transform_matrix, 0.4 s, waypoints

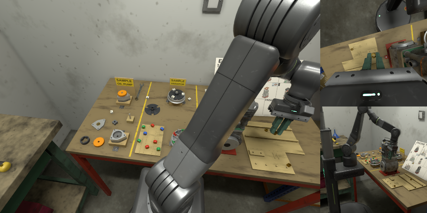R 318 -378 1028, -23 4 -97, 15 99 0, 12. Base. Head 9 46. Camera -89 10 1517, 69 11 -72, 15 -99 0
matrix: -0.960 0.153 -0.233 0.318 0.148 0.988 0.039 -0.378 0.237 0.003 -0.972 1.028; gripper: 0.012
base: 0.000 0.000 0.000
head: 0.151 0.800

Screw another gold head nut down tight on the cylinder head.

matrix: -0.912 -0.340 -0.231 0.334 -0.330 0.941 -0.081 -0.369 0.245 0.002 -0.970 1.106; gripper: 0.000
head: 0.148 0.798
